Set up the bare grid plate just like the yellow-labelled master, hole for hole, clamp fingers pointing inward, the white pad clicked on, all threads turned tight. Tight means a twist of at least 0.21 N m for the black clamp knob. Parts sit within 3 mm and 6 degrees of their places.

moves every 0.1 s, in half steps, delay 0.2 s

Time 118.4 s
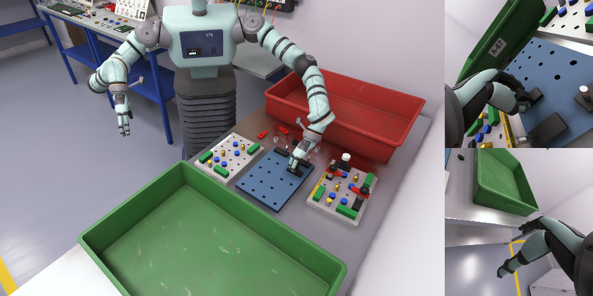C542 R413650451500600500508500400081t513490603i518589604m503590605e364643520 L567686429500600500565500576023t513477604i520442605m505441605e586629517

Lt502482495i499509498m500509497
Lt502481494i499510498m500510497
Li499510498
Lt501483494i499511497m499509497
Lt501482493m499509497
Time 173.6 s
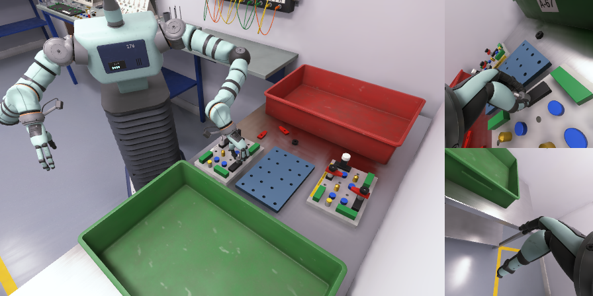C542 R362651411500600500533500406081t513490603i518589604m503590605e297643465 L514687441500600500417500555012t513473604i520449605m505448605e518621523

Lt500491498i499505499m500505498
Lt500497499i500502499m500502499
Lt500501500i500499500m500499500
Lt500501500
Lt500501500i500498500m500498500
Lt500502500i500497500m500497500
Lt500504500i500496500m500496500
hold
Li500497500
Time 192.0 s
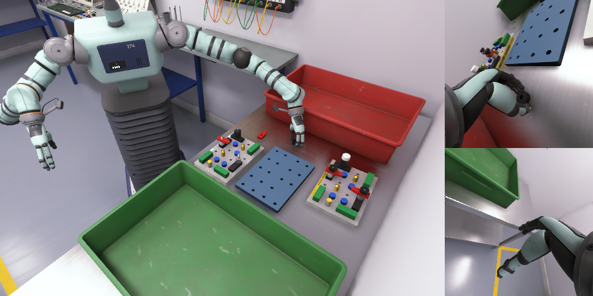C542 R362650411500600500533500406081t513490603i518589604m503590605e297643465 L577695474500600500472500596031t512482604i520439605m506439605e522631546

Lt500497500
Lt500498501m500504501
Lt500502500i500504500m500499500
Lt500502500i500504500
Lt500499500i499500500m500501500
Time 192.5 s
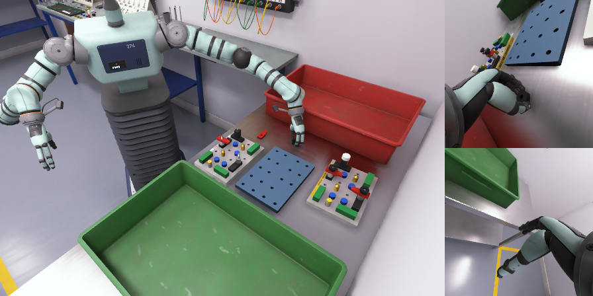C542 R362650411500600500533500406081t513490603i518589604m503590605e297643465 L577695474500600500472500596024t513479604i520442605m506442605e522631546

Lt501491498i499501499m500505499
Lt501484497i499504499m500508498
Lt501483495i499508498m500508497
Lt501485496
Li499509497m499509497
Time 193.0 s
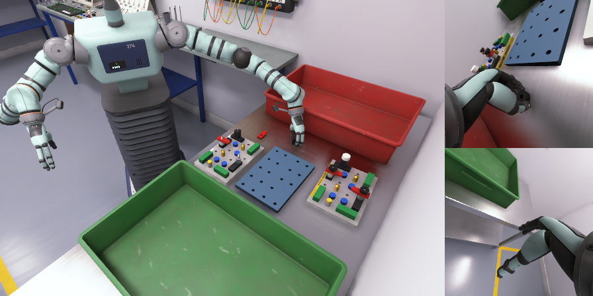C542 R362650411500600500533500406081t513490603i518589604m503590605e297643465 L577695474500600500472500596021t513477604i520443605m506443605e522631546

hold
hold
L497494501i499508498m500507498
L497488501
L497476501
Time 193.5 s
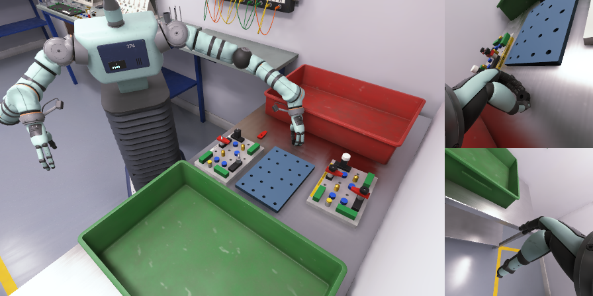C542 R362650411500600500533500406081t513490603i518589604m503590605e297643465 L577695474500600500472500596020t513477604i520444605m505444605e522631546

L495462502500498500500e511474512
L483440500500494500500e515454531
L465424498500490500500e516438544
L436422496500482500500
L406432496499472502500
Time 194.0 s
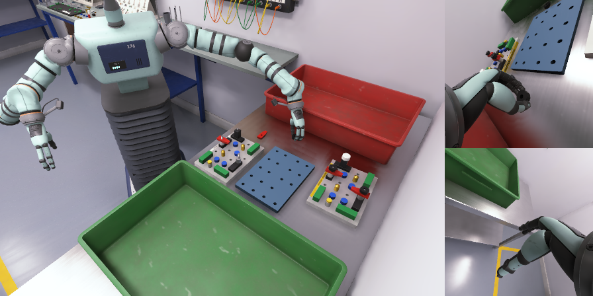C542 R362650411500600500533500406081t513490603i518589604m503590605e297643465 L574685474500600501469499595020t513477604i520444605m505444605e524624550

L386450493499466502500
L376466492499462502500
L372480491499460502500
L372490491499460502500
L372494491500460500500
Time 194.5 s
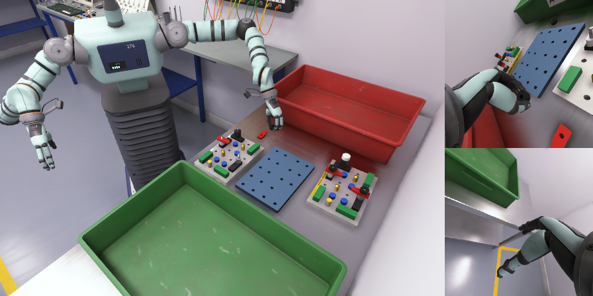C542 R362650411500600500533500406081t513490603i518589604m503590605e297643465 L547672472500600501442500582020t513477604i520444605m505444605e526605562

L372496491500460500500
L376498490500460500500
L384500491500464500500
L403502491500470500500
L424502492500476500500
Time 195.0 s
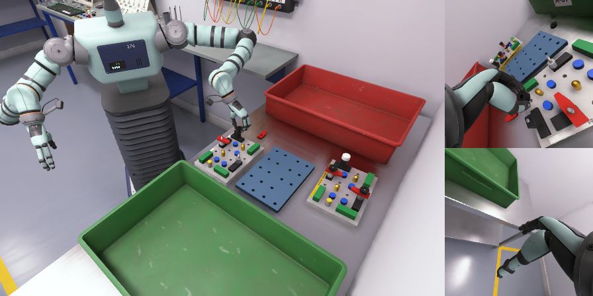C542 R362650411500600500533500406081t513490603i518589604m503590605e297643464 L513672470500600500416500554020t513477604i520444605m505444605e526613552

L448504496500484500500
L471506498501492498500
L487504502
L493500502
hold
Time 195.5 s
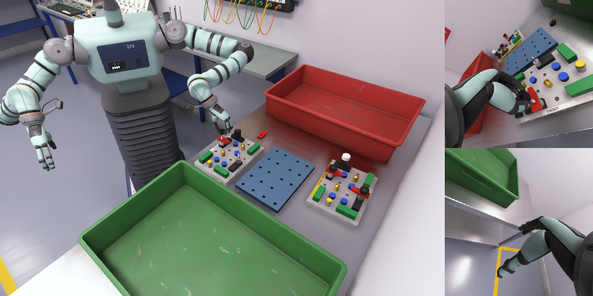C542 R362651411500600500533500406081t513490603i518589604m503590605e297643464 L498674468501600500408501540020t513477604i520444605m505444605e523621537

hold
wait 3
L501498503
hold
L501498503499498502500
hold
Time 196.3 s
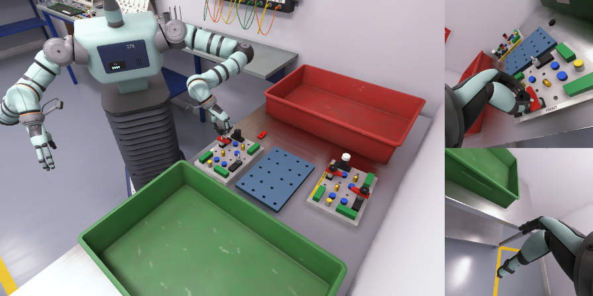C542 R362651411500600500533500406081t513490603i518589604m503590605e297643465 L498674468500600500408500540020t513477604i520444605m505444605e522622536

L500496500500500500500
hold
L498502499
L498506499
L499506502
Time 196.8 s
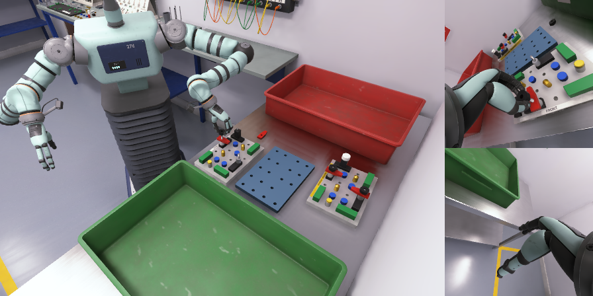C542 R362651411500600500533500406081t513490603i518589604m503590605e297643465 L498674468500600500408500540020t513477604i520444605m505444605e522622537

L499508502
L499508502
L499508502
L499508502t500485496m500508497
L499508502
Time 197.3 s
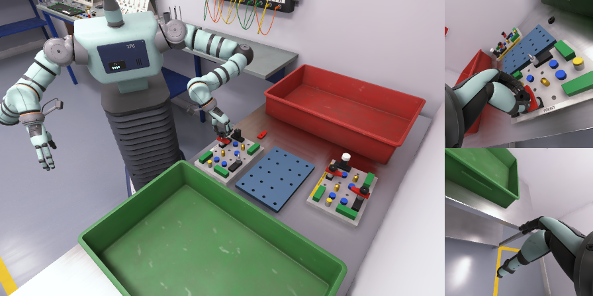C542 R362651411500600500533500406081t513490603i518589604m503590605e297643465 L498677468500600500408500540020t513477604i520444605m505444605e522624536

hold
L499500502
hold
hold
L499500502500512500500
L499500502500526500500
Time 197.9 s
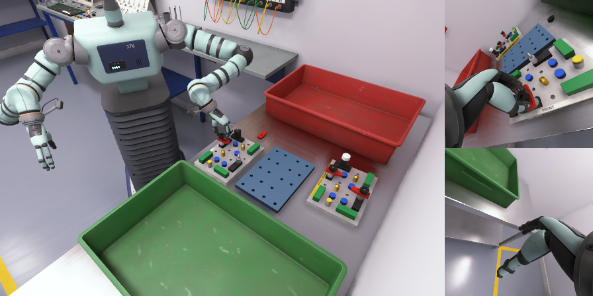C542 R361651411500600500533500406081t513490603i518589604m503590605e297643465 L498679468500600500408500540020t512477604i520444605m506444605e522625536

L499500502500550500500
L501500503500574500500
L501500503500594500500
L501500503500606500500
L501502504499610502500
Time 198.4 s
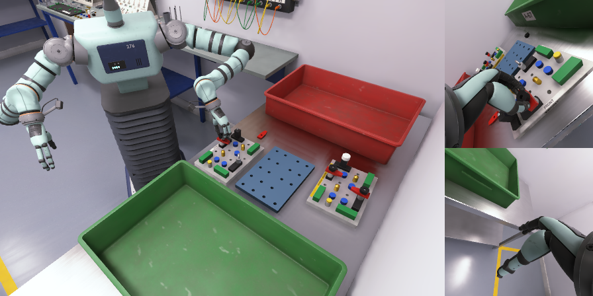C542 R361651411501600500533500406081t513490603i518589604m503590605e297643465 L498679468500600501435500576020t512477604i520445605m506444605e524622545

L501502504499610502500e505440523
L501500503499600502500
L504500501497586501500
L504500501499586502500t503485495i500507498
L504500501500596500500
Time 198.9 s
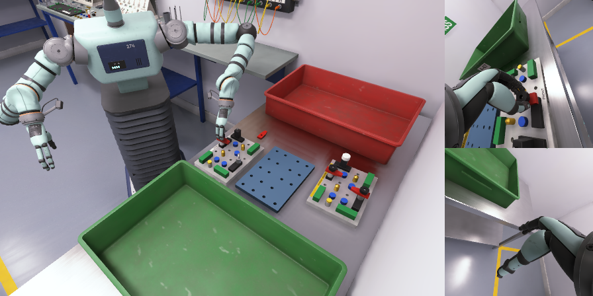C542 R361651411500600500533500406081t513490603i518589604m503590605e297643465 L498679468501600501526499597020t511477604i520445605m506444605e526608555

L502500501499606502500
L500498500499608504500
L498498499499600502500
L498498499500584500500
L497498501500564500500t500491498i499505499m499505499
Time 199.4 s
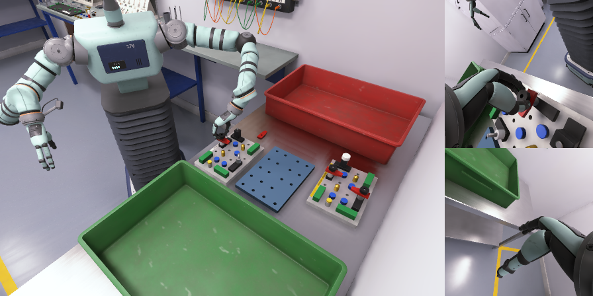C542 R362651411500600500533500406081t513490603i518589604m503590605e297643464 L498679468500600500593500537020t514477604i521444605m506444605e525615546

L499500502500542500500t500498500i500501500m500501500
Lt500501500i500499500m500499500
L499500502501494498500t500501500i500498500m501498500
L499500502501470498500t500502500i500498500m500498500
L499498502500444500500t500502500i500497500m500497500
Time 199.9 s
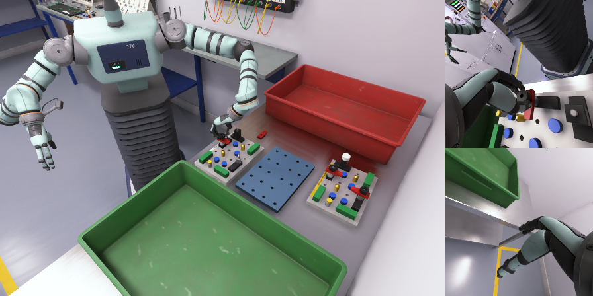C542 R361651411500600500533500406081t513490603i518589604m503590605e297643465 L498679468500600499600500498023t514478604i521443605m506443605e523619535

L499496502499420502500t499505500i500496500m500495500
L499496504500402500500t499505500m500496500
L499496504500396500500i499498500
L499496502498402499500t499501500
L499496502498410499500
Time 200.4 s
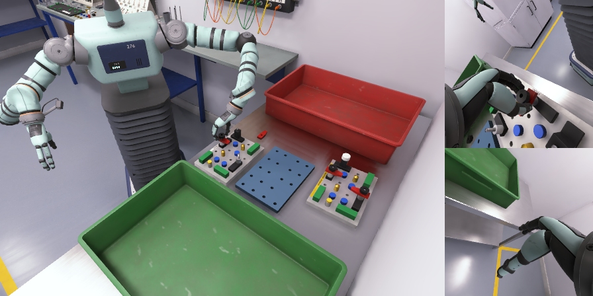C542 R362650411500600500533500406081t513490603i518589604m503590605e297643465 L498679468501600501579498562032t513483604i521438605m506438605e526615547

L497496503497416501500
L495496502497418501500
L496496501498416499500e499528502
L497496501498406499500
L500496500498394499500
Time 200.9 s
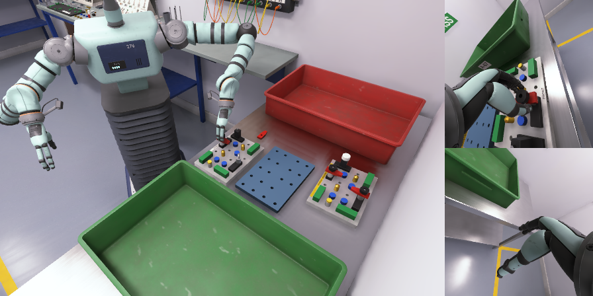C542 R362650411500600500533500406081t513490603i518589604m503590605e297643465 L498679468500600502508499600033t513484604i520438605m506438605e526608555

L501496498499392497500
L498496499499400496500t500497500i500503500m500503500
L497496501499416496500t500495500i500505500m500505500
L500496500501434496500m500505500
L500494500501456496500t500496500i500505500m500505500
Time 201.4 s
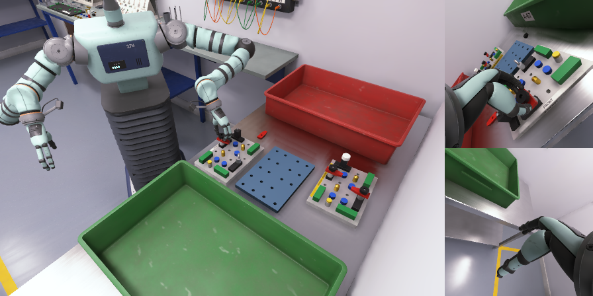C542 R362651411500600500533500406081t513490603i518589604m503590605e297643465 L498679468499600499424499565031t513482604i520439605m506439605e524621546

L499496502501474498500t500501500i500505500m500505500
L499496502m500505500
Lm500500499
Lt501492499m499502499
Lt502485497i499504499m499504498
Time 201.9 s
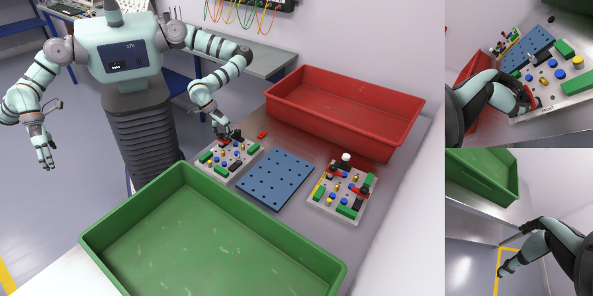C542 R362650411500600500533500406081t513490603i518589604m503590605e297643465 L498679468500600499408500540023t512482604i520446605m506445606e522625537

Lt502482496i499506498m499507498
L499498502500504500500t501489497i499505498m500506498
L499498502500514500500i499506498m500507498
L499498502500528500500
L499498504500554500500
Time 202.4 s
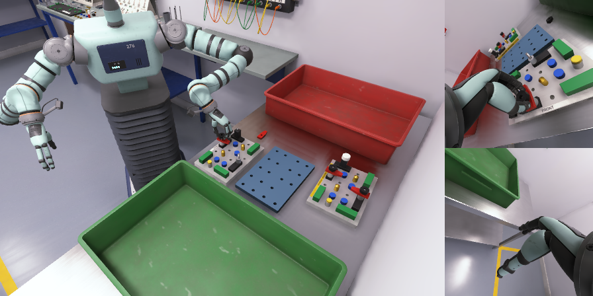C542 R361651411500600500533500406081t513490603i518589604m503590605e297643465 L498679468500600499409500542020t513478604i520446605m505445605e522625537

L499496504500578500500t500489497
L499498504500596500500t499487497i499507498
L499498504500606500500t499485496i499508498m500507497
L499498504499608502500t499484496m500508497
L499498504499604502500
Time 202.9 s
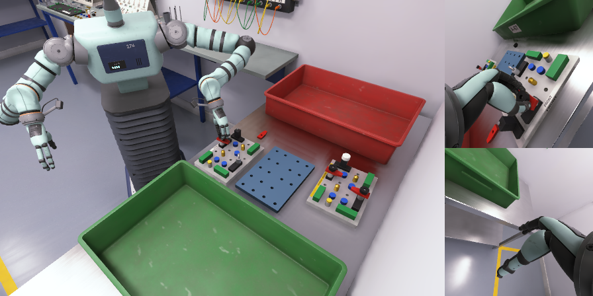C542 R362650411501600500533500406081t513490603i518589604m503590605e297643465 L498679468500600501455500589020t513478604i520446605m505445605e525619549

L499498504499596502500
L501498503499588502500
L504498501500588500500
L502498501500600500500e496546469
L499496502501608503500
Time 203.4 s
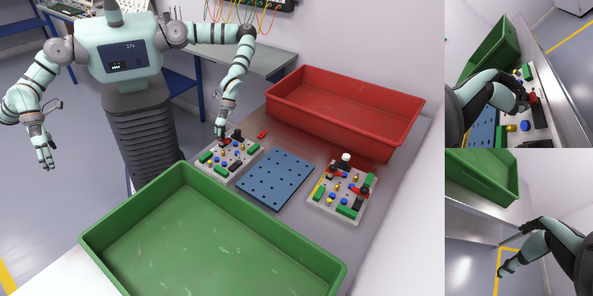C542 R362651411500600500533500406081t513490603i518589604m503590605e297643465 L498679468501600501543499590019t512477604i520446605m505445605e526608555

L499496504501606504500
L499496502501596503500
L497496501502580501500
L497496503500560500500t500492498i499504499m500505499
L497498503500538500500t500499500i500500501m500500501
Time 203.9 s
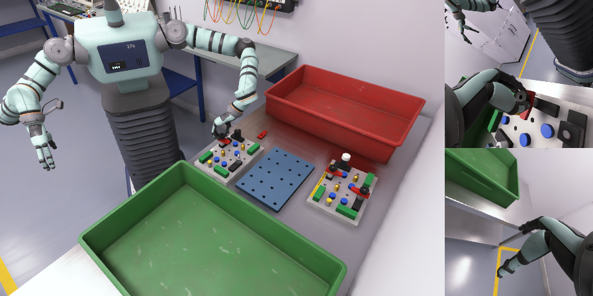C542 R362651411500600500533500406081t513490603i518589604m503590605e297643465 L498679468500600500598500519019t512478604i520446605m505445605e524619543

L499498502502512501500t500501500i500499500m500499500
L499498502502490501500t500501500i500498500m500498500
L499498502501464498500t500502499i500498499m500498499
L497498501501438498500t500502500i500497500m500497500
L497496501500416500500t500505500i500494500m500494500e515474558
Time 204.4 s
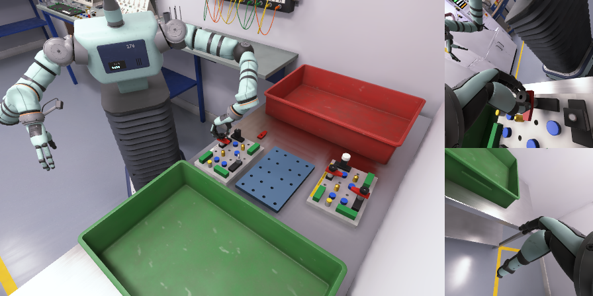C542 R362651411500600500533500406081t513490603i518589604m503590605e297643465 L498679468500600500600500504024t512480605i520444606m505443606e523621537

L499496502500400500500t500504500i500494500m500495500
L499498502498396499500
L499498502498402499500t500501500
L499496502497408501500
L496496501497410501500
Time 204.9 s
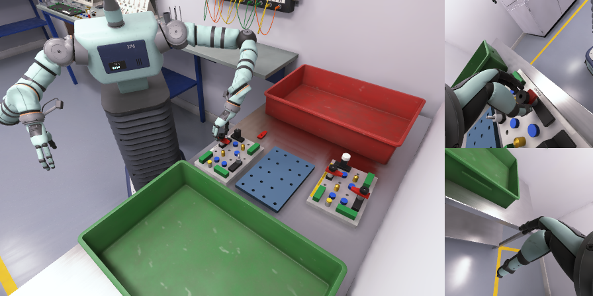C542 R362650411500600500533500406081t513490603i518589604m503590605e297643464 L498679468501600501563498578034t512484604i520438605m505437606e526613552

L494496500497412501500e499522510
L498496499498406499500
L502496501498396499500
L503496499496392499500
L501496498499392497500t500499500m500501500
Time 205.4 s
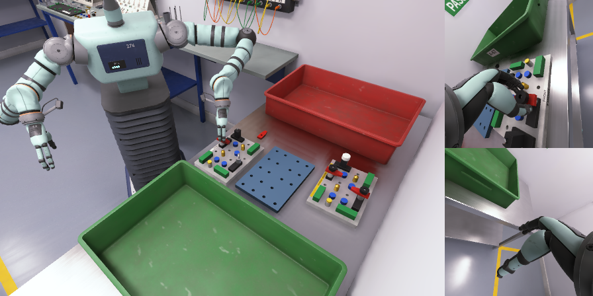C542 R362650411500600500533500406081t513490603i518589604m503590605e297643465 L498679468499600502481498598035t512485604i520437605m505437606e526613555

L500494500499406496500t500495500i500505500m500506500
L500496500499424496500
L499496502501444498500t500495500i500505500m500506500
L499494504501466498500t500496500i500505500m500506500
L499494504501482498500t500496500i500505500m500506500
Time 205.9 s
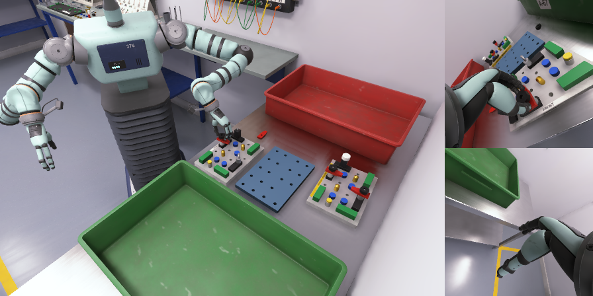C542 R362651411500600500533500406081t513490603i518589604m503590605e297643465 L498679468499600499413500550026t512481604i520441605m505442606e522627542

Lt500501500i500505500m500501499
Lt501495499i500502499m500503498
Lt501488497i499504498m500505497
Lt502483495i499505498m500507497
L497496501500508500500t501488497i499504499m500505498
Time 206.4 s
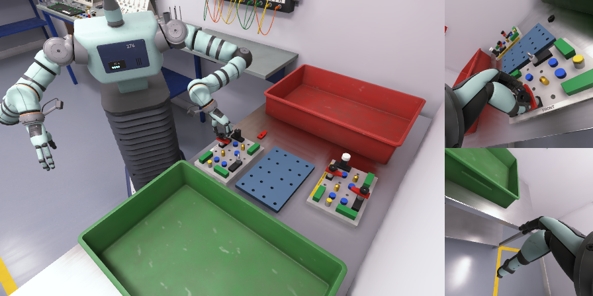C542 R362650411500600500533500406081t513490603i518589604m503590605e297643465 L498679468500600500408500539022t512480605i520445605m505445605e521628538

L497496501500518500500i499505499
L499496502500540500500t501490498
L499496502500564500500m500506498
L499496502500586500500t501489497i499507498
L499498502500602500500t501487497m500507498
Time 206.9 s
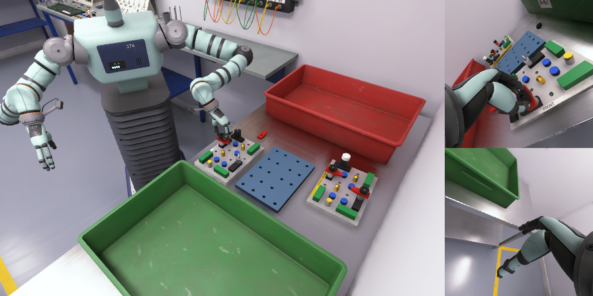C542 R362651411500600500533500406081t513490603i518589604m503590605e297643465 L498679468500600500419500559021t513478604i520444605m505445605e522627542

L499498502499608502500t501485496i499508498
L497498503499608502500
L497498501499602502500
L500498500499594502500
L502498501499590502500
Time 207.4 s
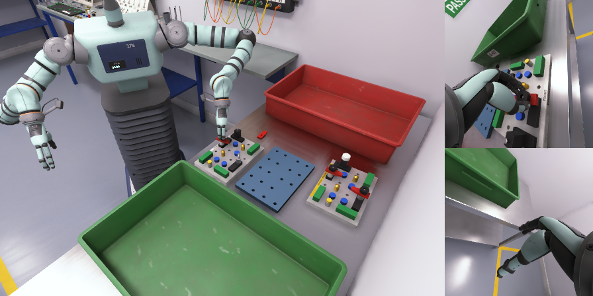C542 R362650411500600500533500406081t513490603i518589604m503590605e297643465 L498679468501600502502498600020t513477604i520444605m506445605e526615556

L502498501499596502500
L500496500499604502500
L497496501499608504500
L497496503499604502500
L497496503500588500500
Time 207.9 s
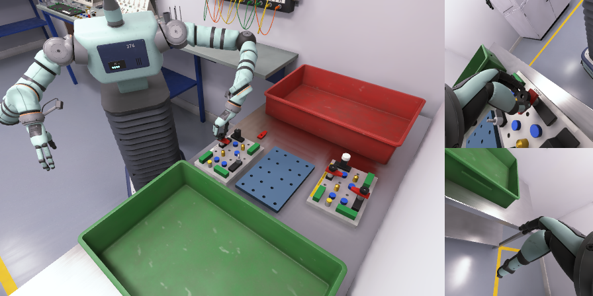C542 R362651411500600500533500406081t513490603i518589604m503590605e297643465 L498679468501600500581499559020t513477604i520444605m506445605e526615551

L497496501500570500500t500489497i499506498m499506498
L497496501501546498500t500496499i500502499m500502499
L497496501501524498500t500501500i500499500m500499500
L499496504501502498500t500501500m501498500
L499498504503478499500t500501500i500498500m500498500e505492510
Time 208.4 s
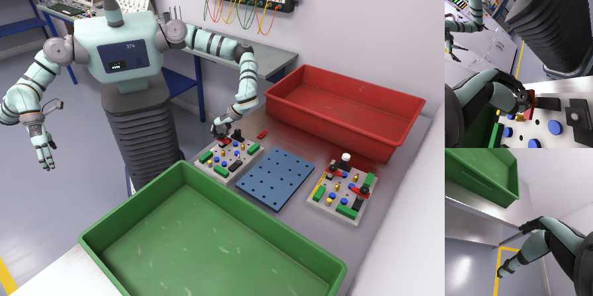C542 R362651411500600500533500406081t513490603i518589604m503590605e297643465 L498679468500600499600500498021t513478604i520444605m505445606e522622537

L499498502503450499500t500502500i500497500m500497500
L499498502500426500500t500505500i500494500m500493500
L501496503498408499500t500506500i500496500m500494500
L501496503498396499500i500497500
L501496503498398499500t500501500
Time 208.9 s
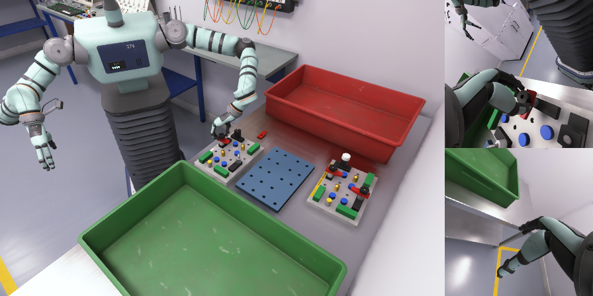C542 R362651411500600500533500406081t513490603i518589604m503590605e297643465 L498679468500600501592499539031t513483605i520439605m506439606e524620543

L499498502498404499500
L497498501497410501500
L495496502497412501500t500499500
L497496503498410499500e498532506
L500494500498400499500
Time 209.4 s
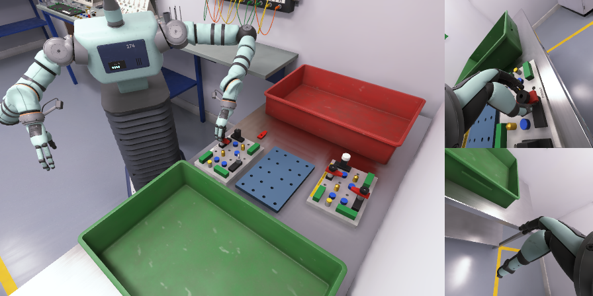C542 R362651411500600500533500406081t513490603i518589604m503590605e297643465 L498679468500600501525499597035t513485605i520437605m506437606e526610555

L503494499496392499500
L501494498497392497500
L498496499499400497500t500497500i500503500m500504500
L498496499499414497500t500495500i500505500m500506500
L499496502499432496500i500505500
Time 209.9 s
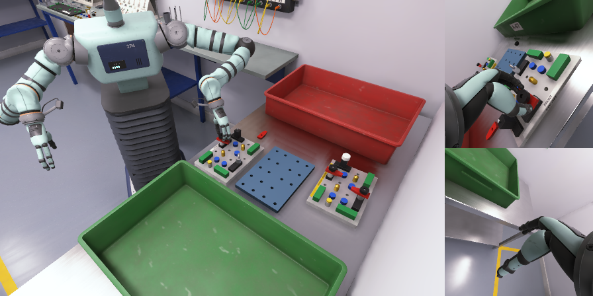C542 R362650411500600500533500406081t513490603i518589604m503590605e297643465 L498679468499600500436499577034t513484605i520437605m506437606e525621550

L499494502501456496500t500495500i500505500m500506500
L497494501501476498500t500496500i500505500m500506500
L498496499501488498500t500498500i500505500m500506500
Lt500497499i500501499m500503498
L499496502t501490497i499503498m499505497
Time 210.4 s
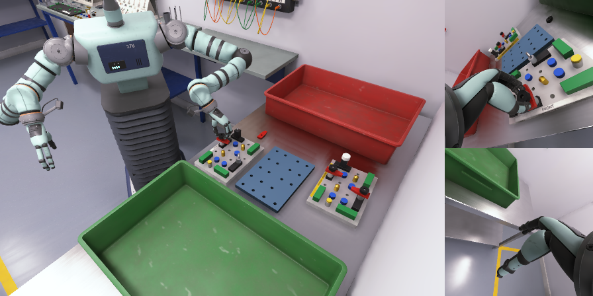C542 R362651411500600500533500406081t513490603i518589604m503590605e297643465 L498679468500600500408500540023t513479605i520444606m506444606e521629538

Lt502483495i499505498m499507496
L499496502498504499500t502483495i499507498m499508497
L499496502498512499500
L499496502500526500500t500490498i499505499m500506498
L499496502500552500500
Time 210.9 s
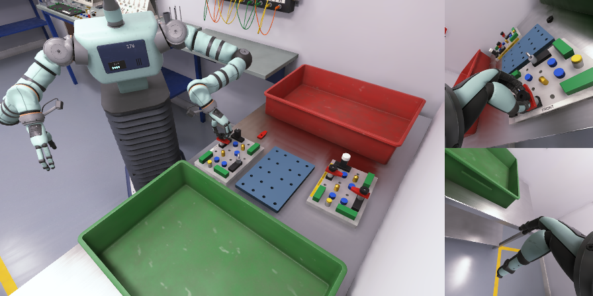C542 R362651411500600500533500406081t513490603i518589604m503590605e297643465 L498679468500600500409500542020t513477604i520445605m505445605e521629538

L499496502500576500500
L499496504500594500500t500489497m500507498
L499498504499606502500t500487496m500507497
L499498504499608502500t500485496i499507499m500508497
L499498504499606502500i499507498
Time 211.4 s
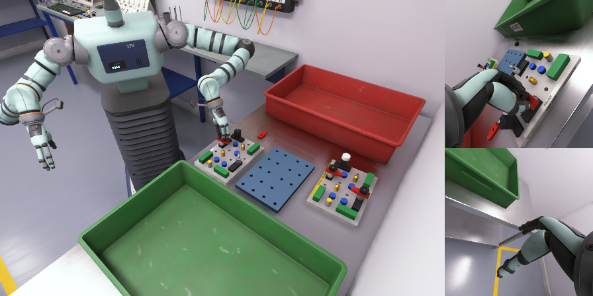C542 R362650411500600500533500406081t513490603i518589604m503590605e297643465 L498679468500600501453500588021t513478604i520445605m505445606e525623550

L501498503499598502500m500509497
L504498501499590502500
L504498501499592502500
L502496501499602502500
L499496502499606502500
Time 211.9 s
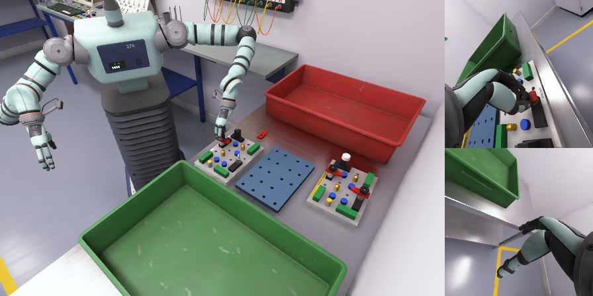C542 R361651411500600500533500406081t513490603i518589604m503590605e297643465 L498679468501600501543499590020t513477604i520445605m505444606e526611556

L497496501501606503500
L497496501501596503500
L497496501502580501500
L497496501500560500500t500493498i500504499m500505498
L497496501500538500500t501500500i500500501m500501500
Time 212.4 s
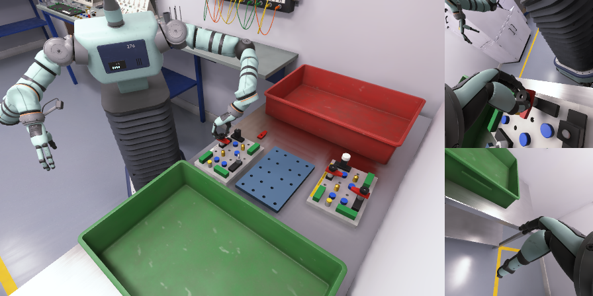C542 R362651411500600500533500406081t513490603i518589604m503590605e297643465 L498679468500600499598500520020t513477604i520445605m505444606e524621543

L497496501502512501500t500501500i500499500m500499500
L499496502503490499500t500501500i500498500m500498500
L499498504501464498500t499501500i500498500m500497500e508488524
L499498504500438500500t499502500i500497500m500497500
L499496504499416502500t499505500i500495500m500495500
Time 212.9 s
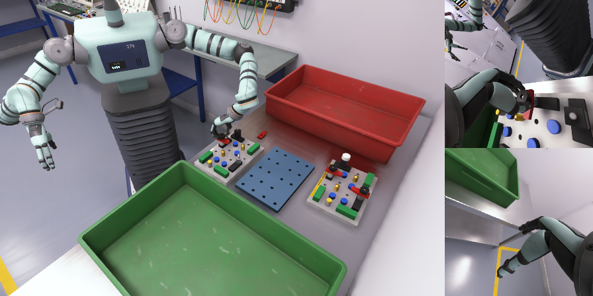C542 R362651411500600500533500406081t513490603i518589604m503590605e297643465 L498679468500600500600500504024t514480605i520443605m506443606e522622537

L499496502500400500500
L499496502498396499500t500503500m500497499
L499498502498402499500
L497498503497406501500
L495496502497410501500
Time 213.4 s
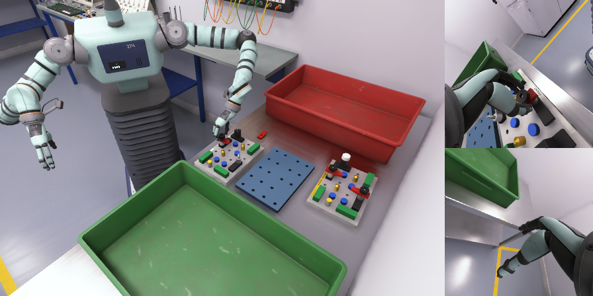C542 R362650411500600500533500406081t513490603i518589604m503590605e297643465 L498679468501600501563498578034t513484605i520438605m506437605e526614552

L496496501497412501500e500520513
L497496501498406499500
L500496500498396499500
L499494497496392499500
L499494497499394497500t500498500i500501500
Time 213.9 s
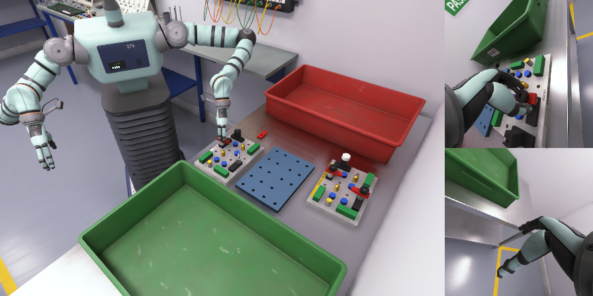C542 R362650411500600500533500406081t513490603i518589604m503590605e297643465 L498679469499600501481498598034t513484605i520438605m506437605e526614556

L498496499499406497500t500494500i500505500m500504500
L497496501499422496500
L499496502501444496500t500495500i500505500m500504500
L500496500501466498500t500496500i500505500m500504500
L499496502501484498500t500498500i500505500m500504500
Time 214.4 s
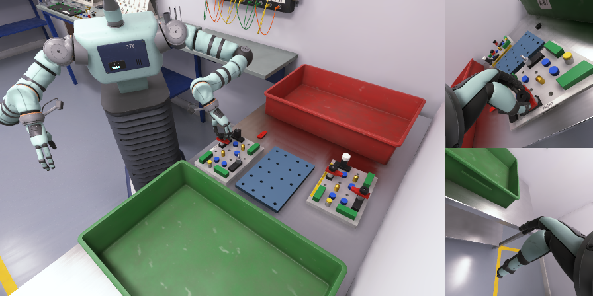C542 R362651411500600500533500406081t513490603i518589604m503590605e297643465 L498679468499600499413500550026t513479605i520442605m506440605e522628542

L499496502501494498500t500501500i499500500m500504500
Lt501496499i499503499m500501500
Lt501489497i499505498m500503498
Lt502485496i499507498m500504498
L499496502500508500500t501488497
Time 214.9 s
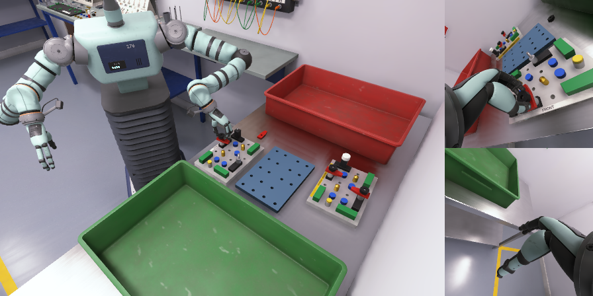C542 R362651411500600500533500406081t513490603i518589604m503590605e297643465 L498679468500600500408500539023t512479605i520444605m506443605e521629538

L499496502500518500500
L499496504500538500500
L499498504499564502500
L499498502499586502500t501488497m499505499
L499498502500602500500t500486496i499508498m499506498
